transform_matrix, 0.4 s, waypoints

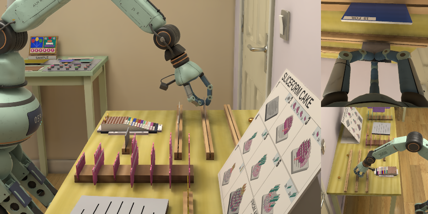R 668 -134 65, 48 -8 -88, 45 88 16, 3, tips 0 -10 133, 8 4 133, -8 4 144. Base. Camera 602 -1570 463, -5 96 -27, 100 5 -2
matrix: -0.755 0.450 0.477 0.668 0.471 0.878 -0.082 -0.134 -0.455 0.163 -0.875 0.065; gripper: 0.003; thumb: 0.000 -0.010 0.133; index: 0.008 0.004 0.133; middle: -0.008 0.004 0.144
base: 0.000 0.000 0.000

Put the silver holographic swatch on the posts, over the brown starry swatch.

matrix: -0.819 0.475 0.323 0.661 0.473 0.877 -0.090 -0.140 -0.326 0.079 -0.942 0.111; gripper: 0.000; thumb: 0.000 -0.009 0.132; index: 0.008 0.005 0.132; middle: -0.002 0.002 0.141
